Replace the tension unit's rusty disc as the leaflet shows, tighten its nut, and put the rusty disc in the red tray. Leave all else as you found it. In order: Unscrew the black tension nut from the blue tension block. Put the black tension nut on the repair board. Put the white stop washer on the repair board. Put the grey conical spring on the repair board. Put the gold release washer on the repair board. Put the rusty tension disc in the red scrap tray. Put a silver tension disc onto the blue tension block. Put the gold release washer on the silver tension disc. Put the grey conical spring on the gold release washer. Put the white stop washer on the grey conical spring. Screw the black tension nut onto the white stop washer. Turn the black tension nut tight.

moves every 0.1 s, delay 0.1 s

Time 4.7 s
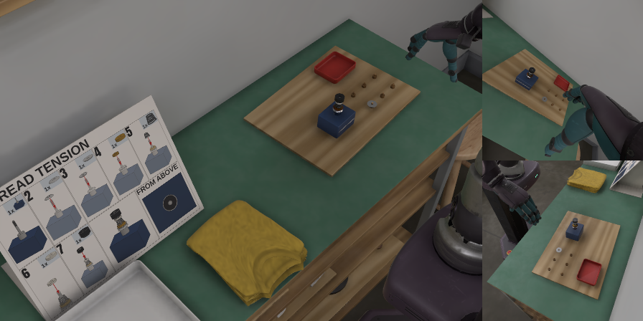C550 R613744530500600500428500570096t515488623i521606624m504606625r487607622l472604602e619654436

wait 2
Ri501500500r500489501l500498501
Ri502500500m501500500r500458494l502476507
Rm502500500r502437467l506446496
Rm502500500r503451448l507440468
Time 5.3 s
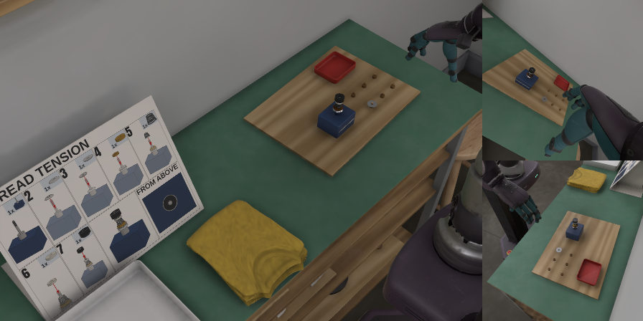C550 R613744530500600500428500570096t515488623i523605624m505606625r487575619l473587608e619654436

Ri501500500r502479458l505464455
Rl501490466
hold
Rr500500498l500502495
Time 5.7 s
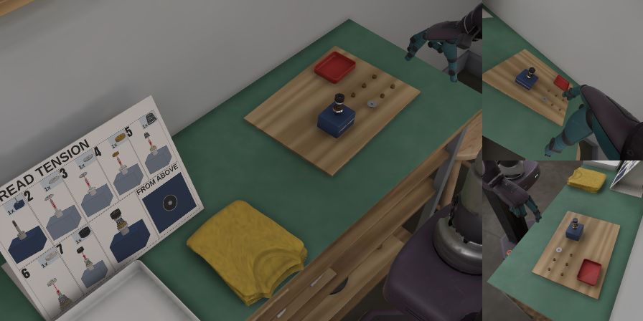C550 R613744530500600500428500570096t515488623i524605624m506606625r490539570l478538564e619654436

Rr500500498l500501497
Rr500500498l501500498
Rr500500498e501495503
Re501492504
R500501499e502489506
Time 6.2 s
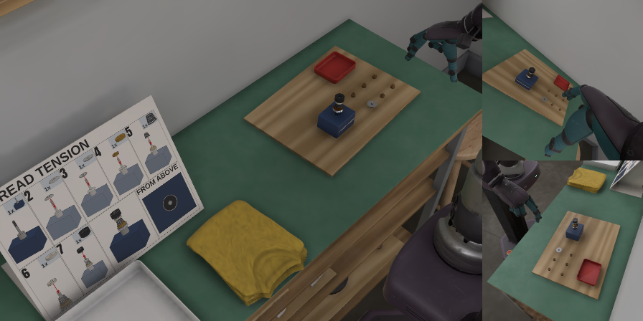C550 R613744530500600500428500570096t515488623i524605624m506606625r490539568l479539560e619654436

Rr500501499e502487506
Re503485508
Re503483509
Re504482511
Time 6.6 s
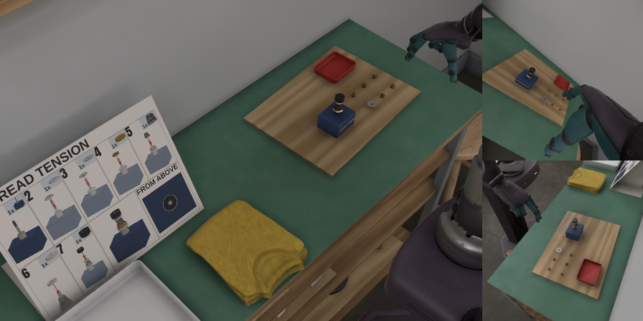C550 R613745530500600500428500570096t515488623i524605624m506606625r490540567l479539560e620650438

Re505480512
Re505479514
Re506478515
Re506478516
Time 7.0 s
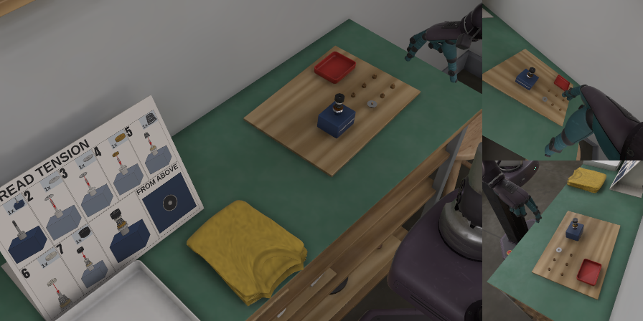C550 R613745530500600500428500570096t515488623i524605624m506606625r490540567l479539560e621643442

Re507478516
Re507479517
Re508479517
Re508480517
